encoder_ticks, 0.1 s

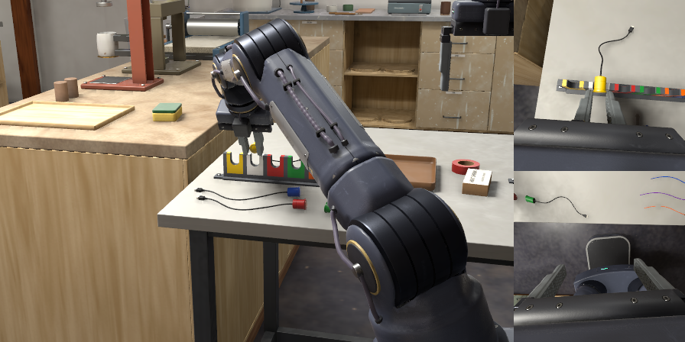R joints -58 32 -12 66 -7 97 47, 370 73 285, 0 0 -100, 0 -100 0, 110. L joints 28 45 7 48 -7 53 -34, 675 483 81, 50 -6 -86, -11 -99 0, 21. Torso joints 449. Camera -655 262 476, 94 15 -31, 15 -99 -1
1391,2418,1915,2795,1964,3154,2583,110,2363,2564,2123,2598,1969,2645,1665,21,449

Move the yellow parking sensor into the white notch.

1391,2417,1915,2795,1964,3154,2583,110,2363,2564,2123,2598,1969,2645,1665,0,449
